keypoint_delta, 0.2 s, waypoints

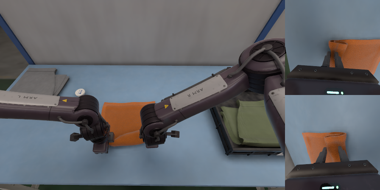R 32 605 300, -2 88 48, 5 48 -88, 38. L -157 615 248, -1 99 16, -4 -16 99, 14. Base. Head 0 49. Camera 647, 0 75 66, 100 0 0

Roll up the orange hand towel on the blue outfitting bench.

R500500500500498504501503496 L500500500500502496499500505 B500500500
